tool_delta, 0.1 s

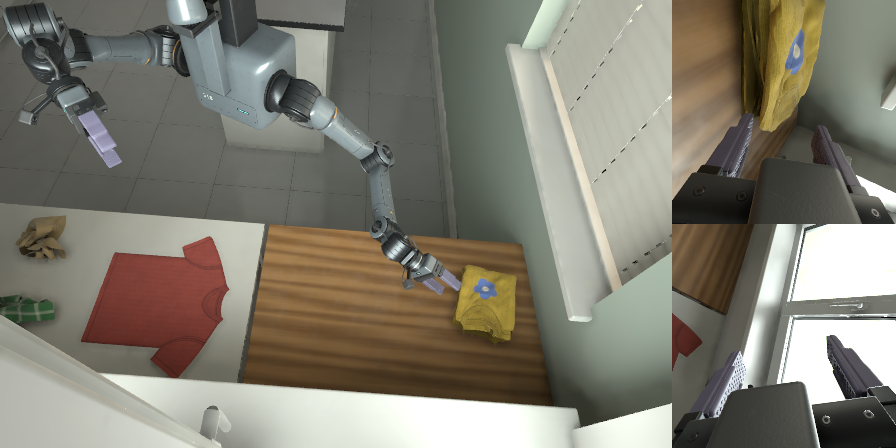R -417 677 584, 57 47 -67, 31 -88 -35, 93. L 399 1203 547, 80 45 -40, 40 -90 -21, 68. Base. Camera 2093, 4 84 53, 100 -5 0

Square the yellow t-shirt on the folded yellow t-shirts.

R500500500 L497514484503497502506
